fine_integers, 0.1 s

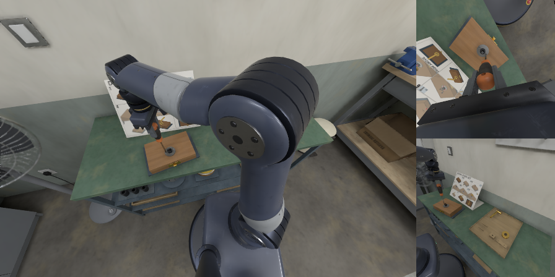R 324 375 1031, 0 0 -100, -100 2 0, 31. Camera 12 158 1442, 57 3 -82, 6 -100 0
32369,37490,103107,-21942,22416,-4,3105

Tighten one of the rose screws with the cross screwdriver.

32201,37479,102750,-19008,25043,65,2162
